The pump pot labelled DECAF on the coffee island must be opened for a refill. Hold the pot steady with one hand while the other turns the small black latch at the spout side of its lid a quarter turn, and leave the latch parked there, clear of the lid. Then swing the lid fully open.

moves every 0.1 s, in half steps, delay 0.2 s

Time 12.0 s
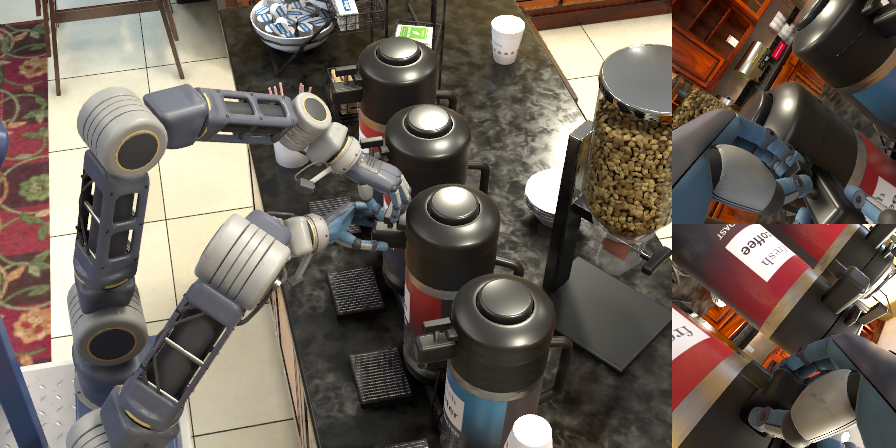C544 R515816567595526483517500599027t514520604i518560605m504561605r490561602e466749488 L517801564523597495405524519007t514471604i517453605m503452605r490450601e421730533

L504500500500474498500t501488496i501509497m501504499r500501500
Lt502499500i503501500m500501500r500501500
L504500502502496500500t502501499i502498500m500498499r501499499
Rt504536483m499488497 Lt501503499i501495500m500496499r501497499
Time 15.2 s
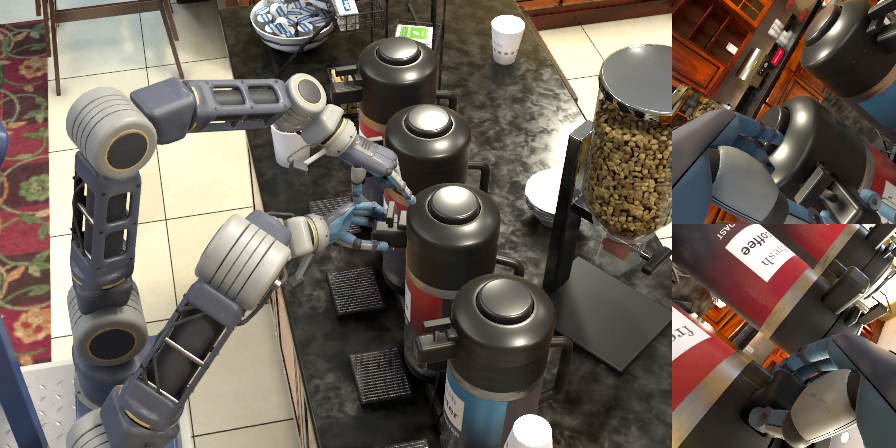C544 R515816567595526484517500599028t514520604i518560605m503561605r490561602e466749488 L515792565524597493408524532044t512498605i512421605m505464562r492466555e420730533

L508506502512534495500t501487500i501515500m500500498r500500498
L508504500512536495500t500495500i500503500m500499500r500501500
L508506500512536493500t501485498i501512499m500500499r500500499
L508506502512536493500t500505500i500496500m500500501r500500501
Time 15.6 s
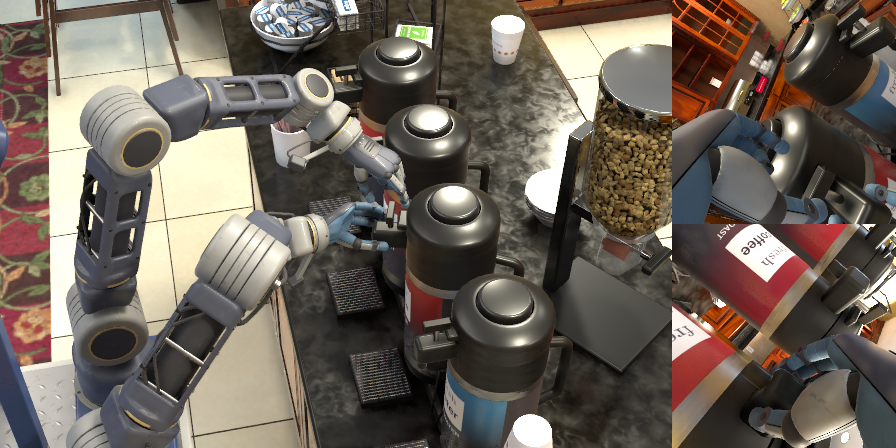C544 R515816567595526484517500599028t514520604i518560605m503561605r490561602e466749488 L517793565526596495420524554027t513488605i513433605m505464561r492466554e425731536

Rt503536484i499477492m501488496 L508506502512536495500
L508504500514536495500
L508506500514536493500
L508506500512536493500
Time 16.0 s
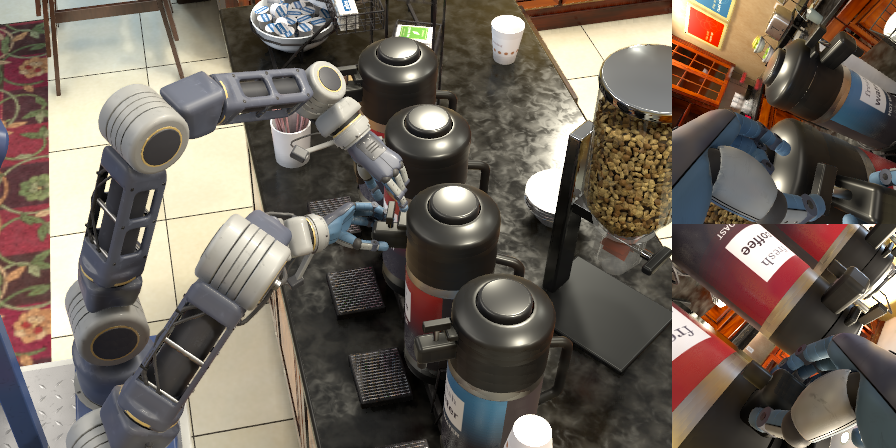C544 R515816567595526484517500599028t514520604i518560605m504561605r490561602e466749488 L518793565530595497439522576032t513491605i513430606m505464562r492466555e431733539

L506506502512536495500
L506506502512536495500
L508506502512536495500
L510506502512536493500
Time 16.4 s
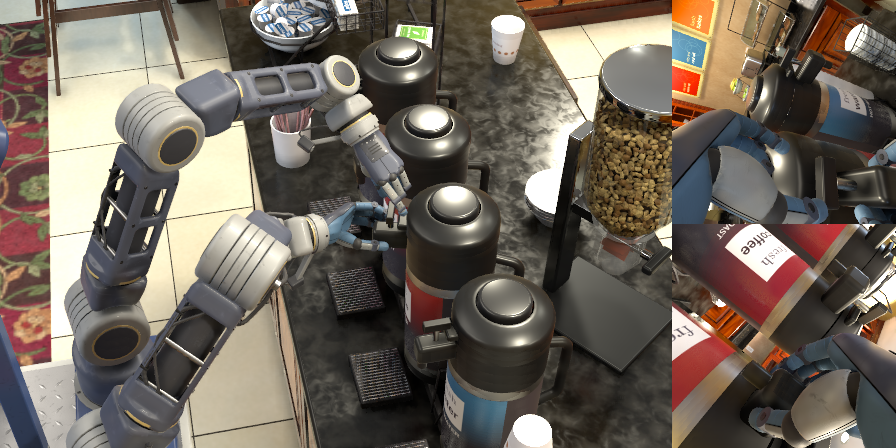C544 R515816567595526484517500599028t514520604i519560605m504561605r490561602e466749488 L519794565534594497463517591034t513492605i513429605m505464562r492466555e436736542

L508506502512534493500
L508504502512534495500
L508506500512536495500
L508506500512536493500e524512503
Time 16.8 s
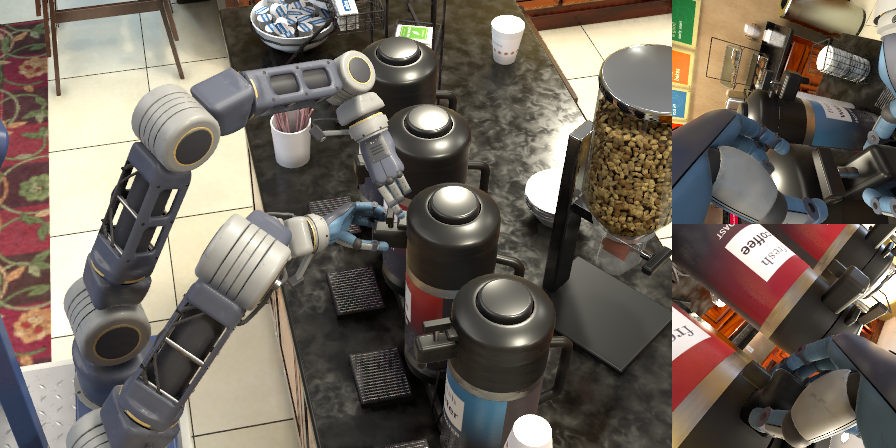C544 R515816567595526484517500599028t514520604i519560605m504561605r490561602e466749488 L520795566538592496488509599034t513493605i513429605m505464562r492466555e441738545

L508512502512532495500e522510501
L510522500510524496500
L508530500506514498500
L508536500502506498500
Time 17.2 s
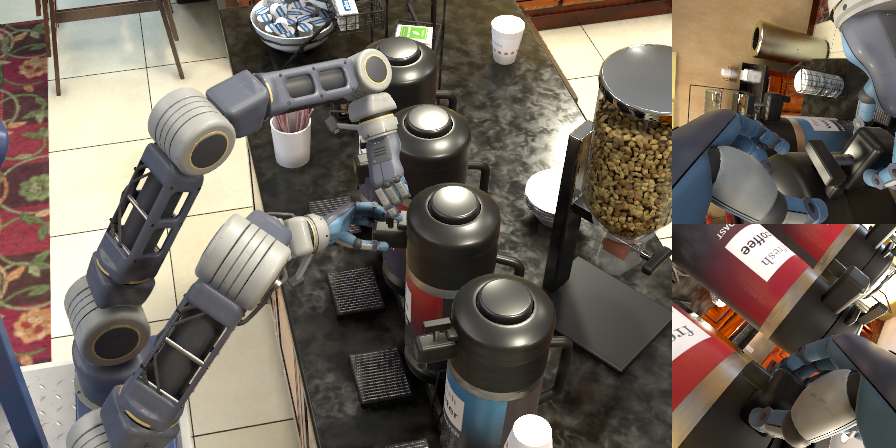C544 R515816567595526484517500599028t514520604i519560605m504561605r490561602e467749488 L521797566541591495512501599034t513493605i513429605m505464562r492466555e446741546

L506534500
L506530500
L504520498
hold
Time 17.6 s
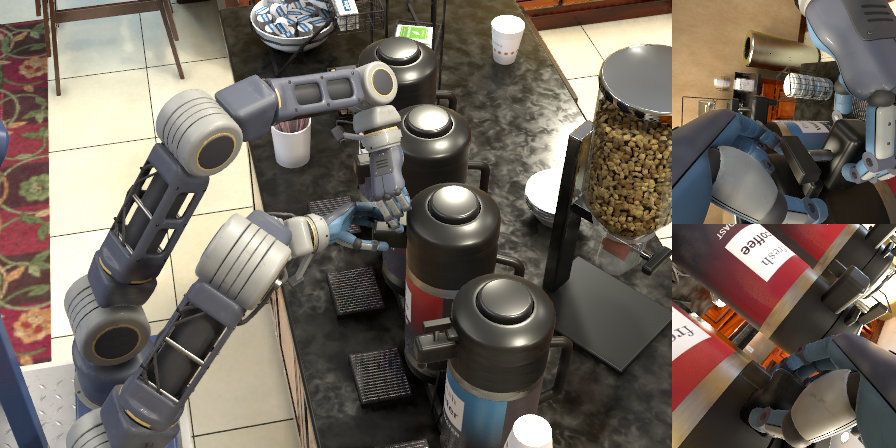C544 R515816567595526484517500599028t514520604i519560605m504561605r490561602e467749488 L522803566542591494515500599034t513493605i513429605m505464562r492466555e448742547

hold
hold
Lt500495500i500505500
hold
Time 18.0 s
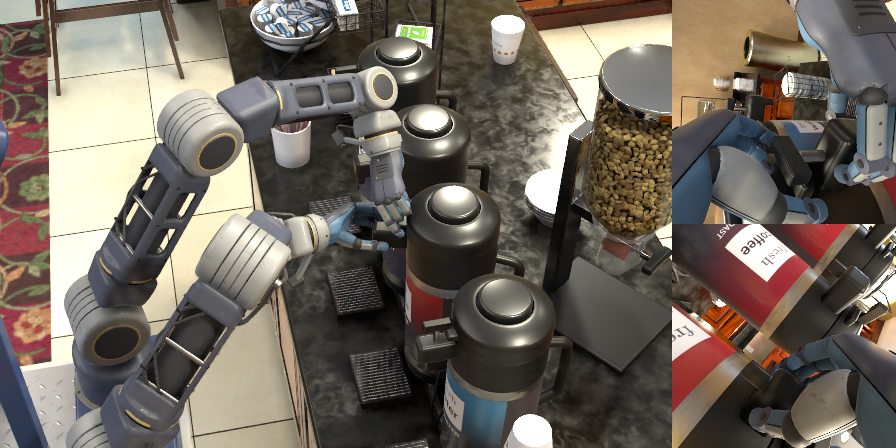C544 R515816567595526484517500599028t514520604i519560605m504561605r490561602e467749488 L522804566542591494514500599034t513493605i513429605m505464562r492466555e448742547

hold
Lt500496500i500505500
Lt500496500i500505500
Lt500496500i500505500
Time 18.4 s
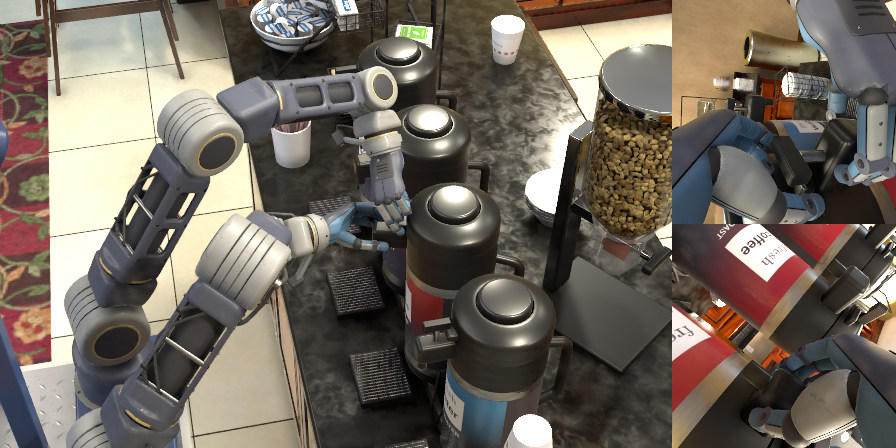C544 R515816567595526484517500599028t514520604i519560605m504561605r490561602e467749488 L522804566542591494514500599026t513488605i513435606m505464562r492466555e448742547

Lt500500499i500502500
Lt500490498i501512498m500500499r500500499
Lt501479495i502522494m500500497r500500497
Lt502472492i504528490
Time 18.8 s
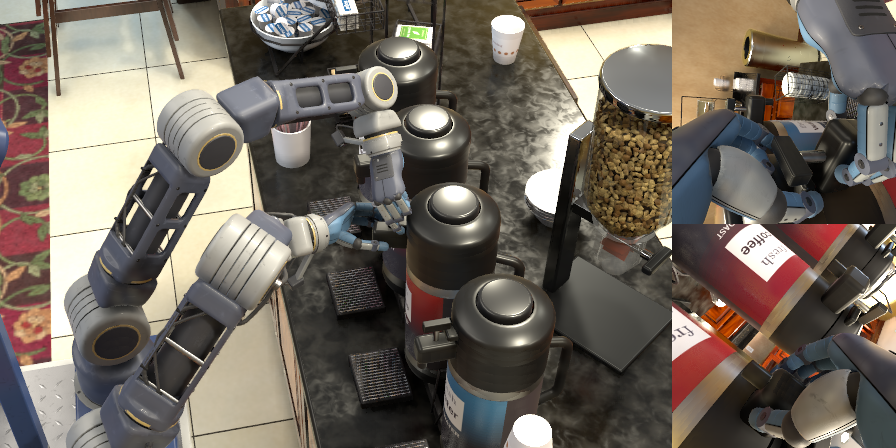C544 R515816567595526484517500599028t514520604i519560605m504561605r490561602e467749488 L522804566542591494514500599023t513486604i513437606m505464562r492466555e448742547

Lm500500497
Lt502471491i503528490m500500497r500500498
Lr500500498
Lt502471491m500500497r500500498
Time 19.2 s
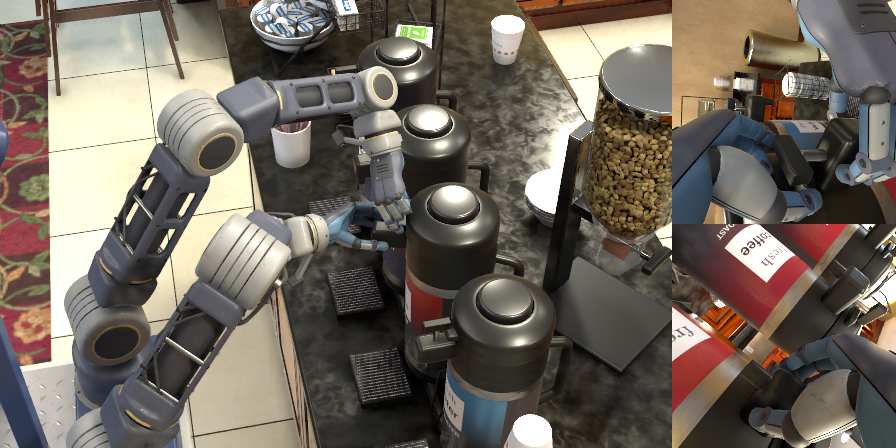C544 R515816567595526484517500599028t514520604i519560605m504561605r490561602e467749488 L522804566542591494514500599021t513485604i513438605m505463558r492466552e448742547

hold
L504502500m500500498r500500498
Lm500500498e487498517
Le479498529
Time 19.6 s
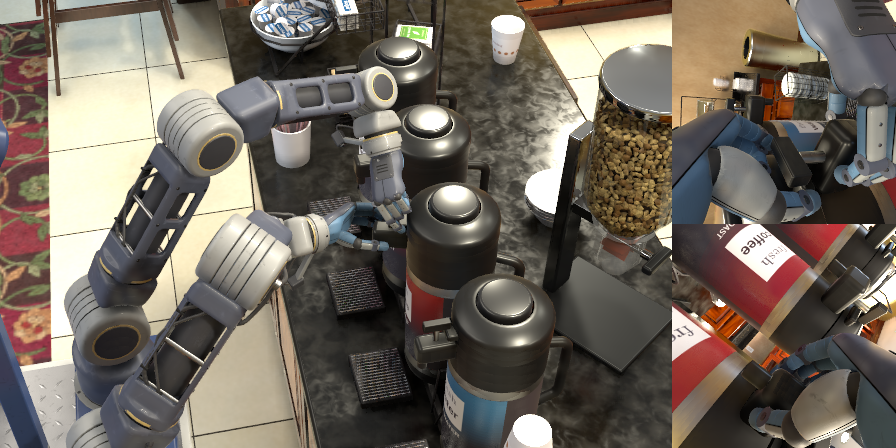C544 R515816567595526484517500599028t514520604i519560605m504561605r490561602e467749488 L522804566542591494514499599021t512485604i512439605m505463555r492466550e448742547

Lm500499498r500499498e477498531
Le479500527
Le481500527
Le481500529
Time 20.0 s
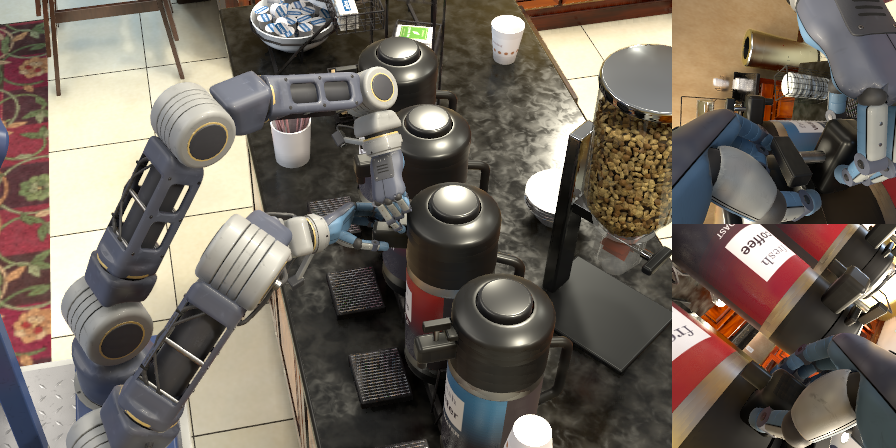C544 R515816567595526484517500599028t513520604i519560605m504561605r490561602e466749488 L522804566542591494514499599022t513485604i512439605m505463553r492465548e443742553

Lr500499500e481502531
Le481504531
Le481506531
Le483506531
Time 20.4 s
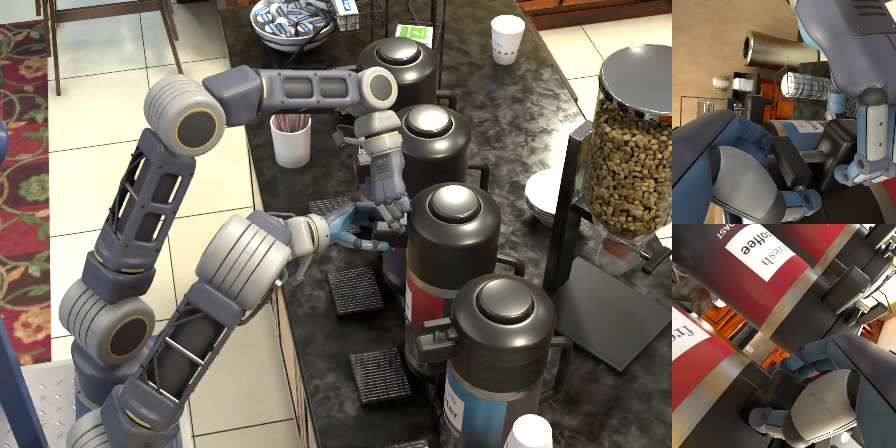C544 R515816567595526484517500599028t513520604i519560605m504561605r490561602e467749488 L522804566542591494515499599022t513485604i512439605m505462553r492465547e440743560

Le483508531
Le483510533
Le483512535
Le482514537
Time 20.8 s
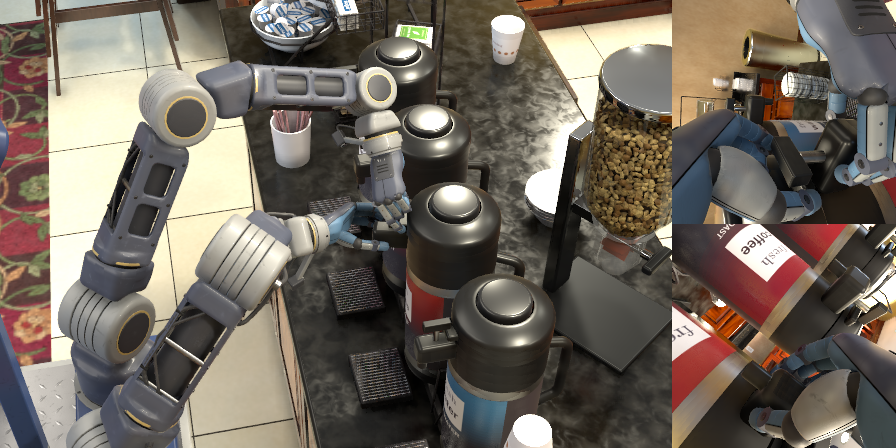C544 R515816567595526484517500599028t513520604i519560605m504561605r490561602e466749488 L522804566542591494514499599022t513485604i512439605m505462553r492464547e436745567

Le482516537
Le484518537
Le484522539
Le486524539
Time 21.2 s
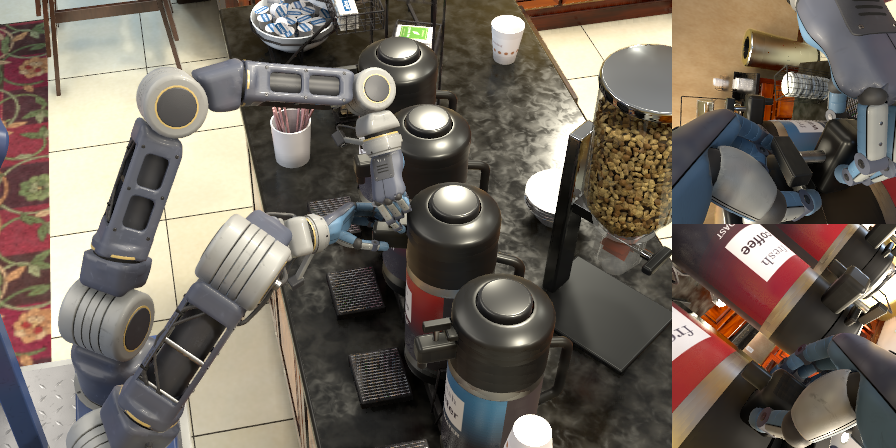C544 R515816567595526484517500599028t513520604i519560605m504561605r490561602e466749488 L522804566542591494514499599022t513485604i512438605m505462553r492464547e433749575

Le486526539
L504496500498500498500e487520531
Rt504536483m500487495r500495499 L504482500498500494500e487506513
L508466500498500490500
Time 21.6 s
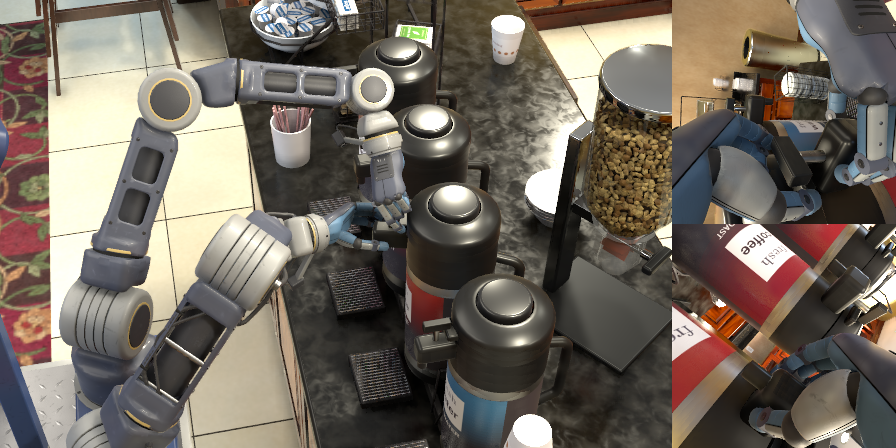C544 R515816567595526484517500599028t513520604i519560605m504561605r490561602e466749488 L522804566542590494515500599022t513485604i512438605m505462553r492464547e430754583

L512452499499500484500
L520438497497500480500
L532426497497500476500
L544424496495500472500
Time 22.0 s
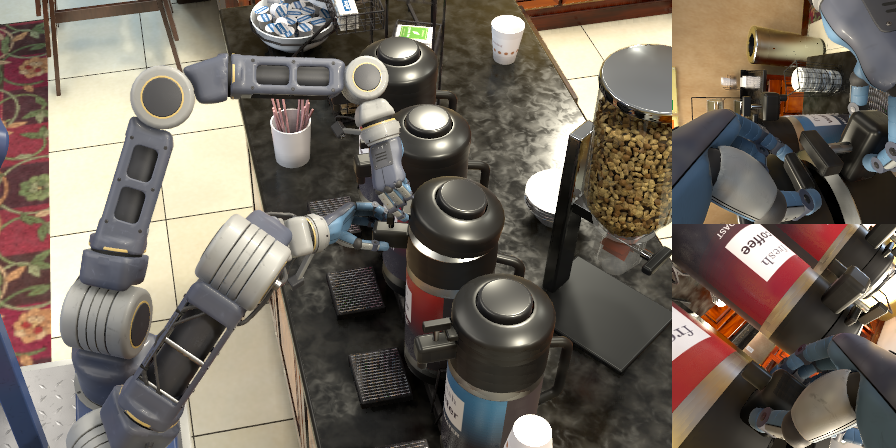C544 R515816567595526484517500599028t514520604i519560605m504560605r490561602e466749488 L525793565552585493514499599022t513484604i512438605m505462553r492464547e428753582

L552428494495500470500
L560436493495500472500
L570444491495500472500
L579454489495500470500
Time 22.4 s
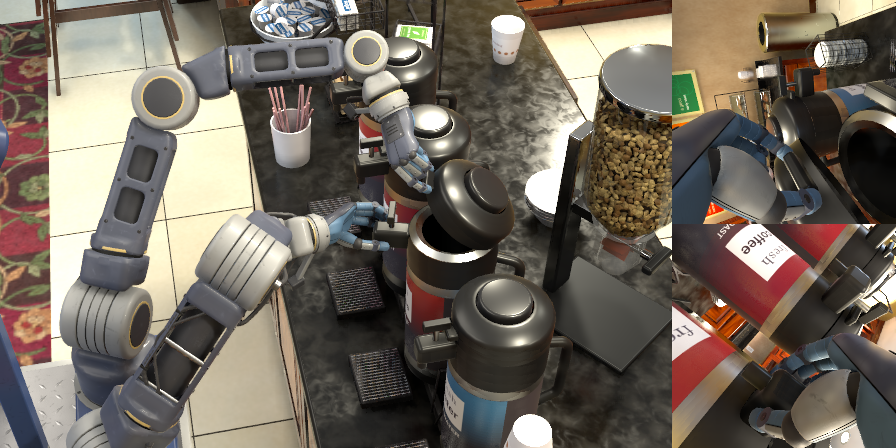C544 R515816567595526484517500599028t513520604i519560605m504560605r490561602e467749488 L533779564566574491515499599022t513484604i513438605m505462553r492464547e430753582

L583464489495500470500
L587476488495500472500t501472491i504529490
L591486488497500472500
L595498488497500470500
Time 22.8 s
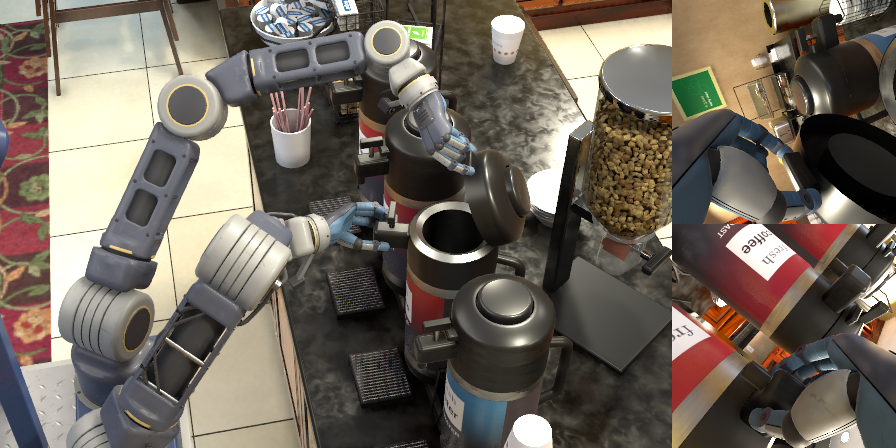C544 R516816567595526484517500599028t513520604i519560605m504560605r490561602e467749488 L550769562580559488515500599022t513484604i513438605m505462553r492464547e440757581

L595510488495498470500
L587518490495498472500
L576524491497500476500
L562526493499500480500
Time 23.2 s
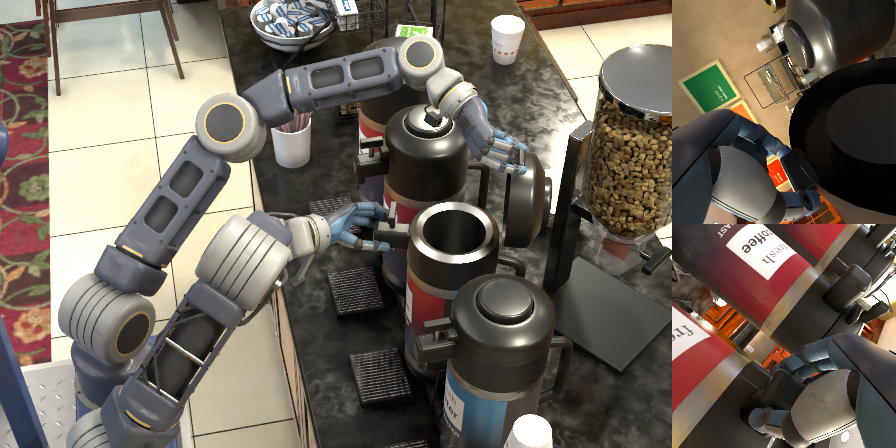C544 R516816567595526483517500599028t513520604i519560605m504560605r490561602e467749488 L571768559591538487514500599022t512484604i512438605m505462553r492464547e458769579

L548524494499500486500
L534520497498500490500
L522516497498500492500
Rt502520494i498488497m500494498r500497500 L514510501t501485497i502515497
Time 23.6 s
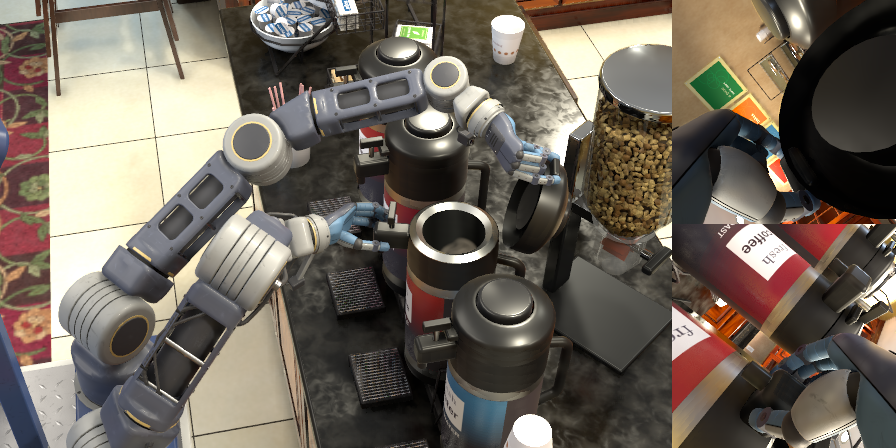C544 R516816567595526483517500599028t513520604i519560605m504560605r490561602e466749488 L581772557595528486515500599022t512484604i512438605m505462553r492464547e466777576

Rt500501500i500499500m500499500r500499500 L508506500t501500500i500501500
Rt500498500i501502500m500502500r500502500 L506506500500500498500t500502500i500498500
Rt500497500i501504500m500504500r500505500 L504504500t500504500i500496500
Rt500490499i500510500m500511500r500511500 Lt500508500i500491500m500501502r500501502
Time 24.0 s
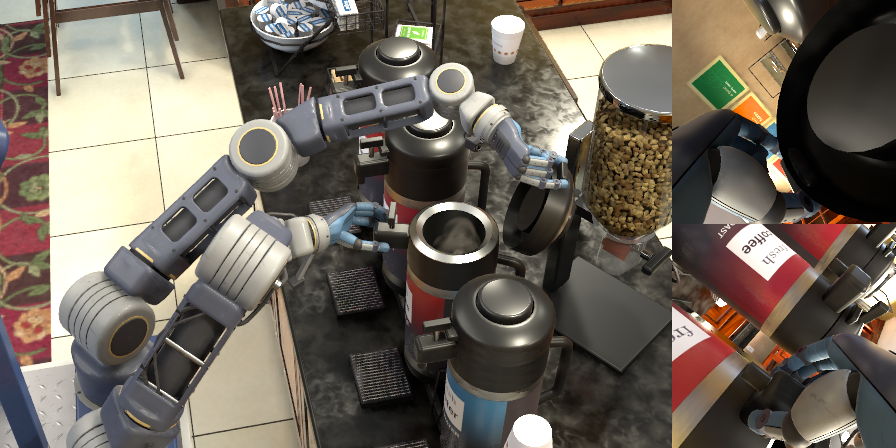C544 R515816567595526483517500599031t513517605i518560606m503561605r490561603e466749488 L583772557596526486515500599024t512486604i512437605m505462553r492464547e467778576

Rt500487499i499511500m500511500 Li500491500m500500505r500501504
Rt500492500i499506500m500506500r500505499 Lt500504500i500496500m500500505r500501505
Rt500498500m500501500 Lt501500500m500500505r500501505
R498502500t500491500i500510500m500509500r500510500 L494498500t501511500i501489500m500500505r500501504
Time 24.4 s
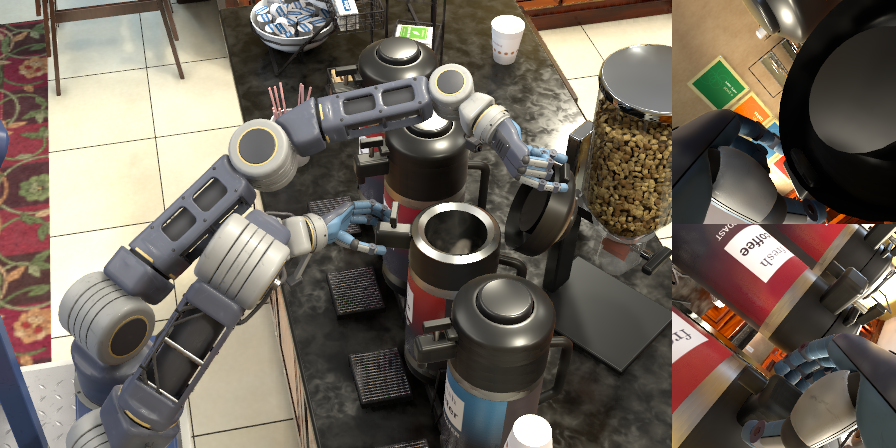C544 R515816567595526484517500599051t513507604i518571606m503572605r490571603e466749488 L583773557596525486515500599036t512493604i512428606m505463556r492465550e467779577

R486498501t500483499i500518499m500518500r500517500 L480492503t501517499i501483499
R472494505r500514500 L462482506
R462492508r500508499 L448476508i500493498m500500501r500500501
R456490508r500504500 L438472509e428468539
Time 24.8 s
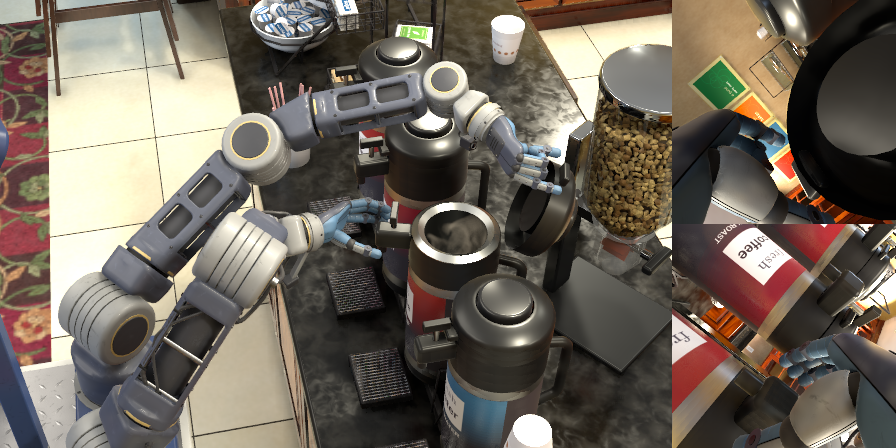C544 R511815568595526484517500599080t513492604i518588605m503587606r489586602e465748489 L578770558596525486515500599058t513508604i513413605m505463562r492467555e461775580

R456488508 L436470509
R456490508 L436470509
R454490508e484490505 L436472509
R458490506 L442474508
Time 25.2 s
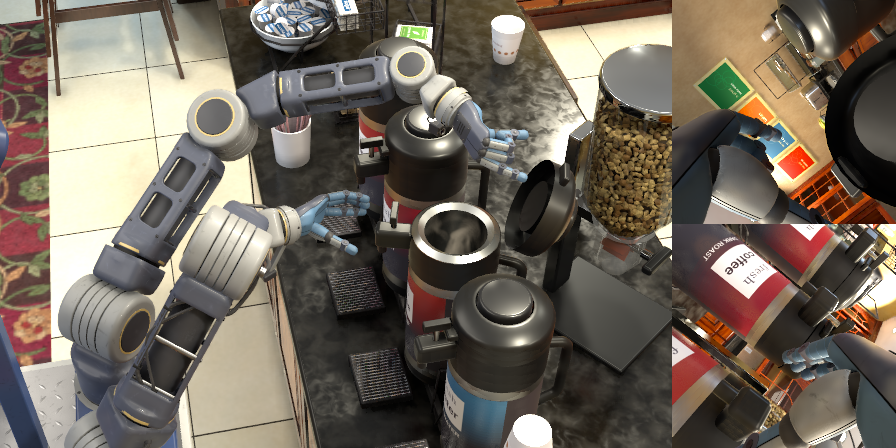C544 R503813569595526483517500599080t513489603i518588605m503590605r489590602e461746490 L566764559596525486514500599061t513510603i513411604m505463562r492467555e450770586

R468492505 L456480506
R482496503 L474488503
R494500502 L490496502
hold
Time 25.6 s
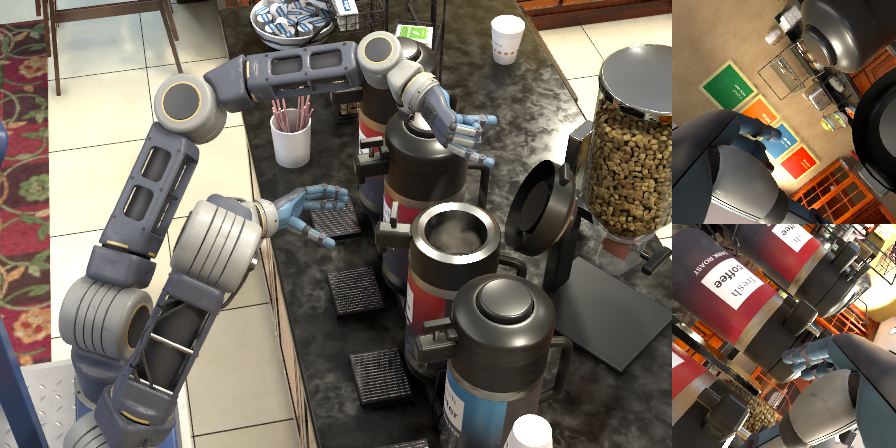C544 R494811571595526483517500599080t513489603i518588605m503590605r489590602e457744492 L553759561596525486514500599061t513510603i513411604m505463562r492466555e436764590

hold
hold
hold
L504504500
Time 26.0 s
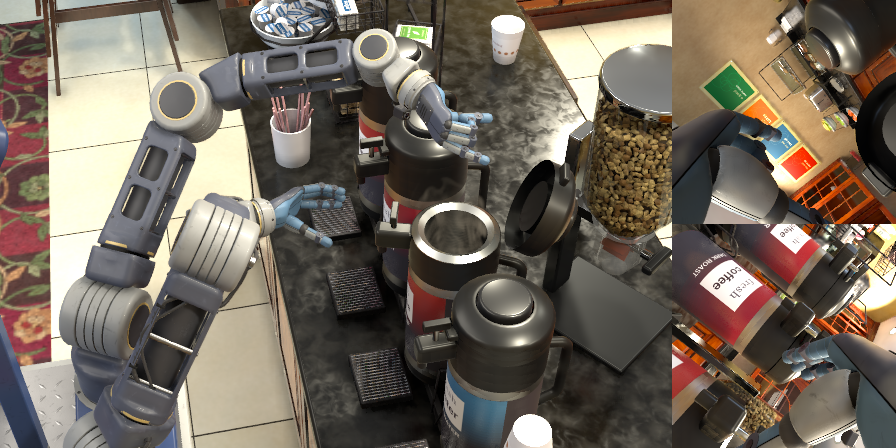C544 R493810571595526483517500599080t513489603i518588605m503590605r489590602e457744492 L553758561596525486515500599061t513510603i513411604m505463562r492466555e436764590

hold
hold
R502502500
hold
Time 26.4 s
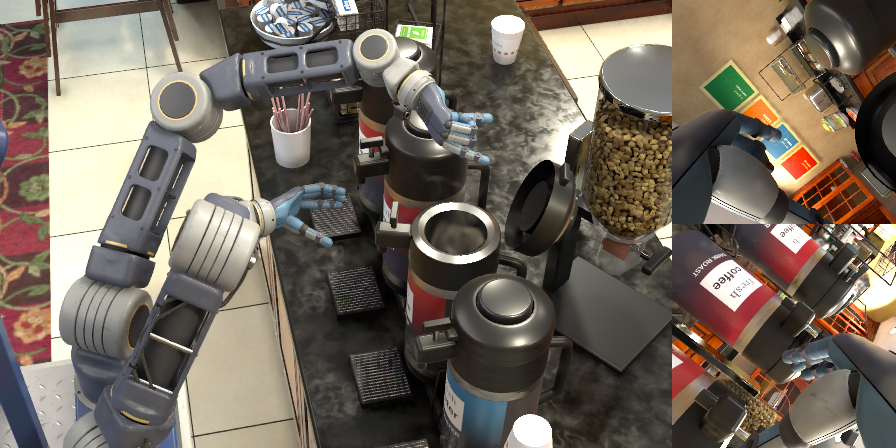C544 R493810571595526483517500599080t513489603i518588605m503590605r489590602e457744492 L553758561596525486515500599061t513510603i513411604m505463562r492466555e436764590

hold
hold
hold
hold
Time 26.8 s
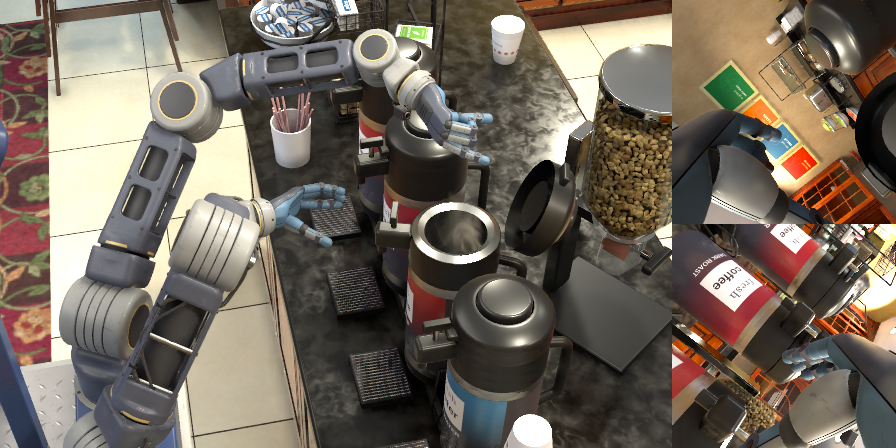C544 R493810571595526483517500599080t513489603i518588605m503590605r489590602e457744492 L553758561596525486515500599061t513510603i513411604m505463562r492466555e436764590

hold
hold
hold
hold
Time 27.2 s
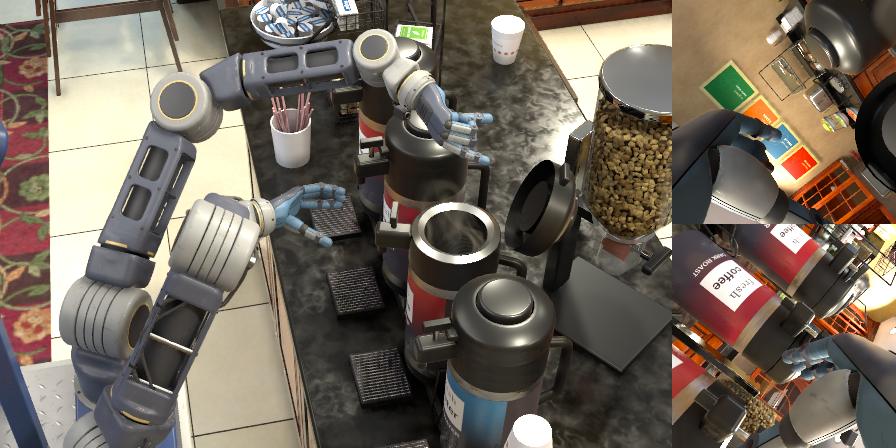C544 R493810571595526483517500599080t513489603i518588605m503590605r489590602e457744492 L553758561596525486515500599061t513510603i513411604m505463562r492466555e436764590

done
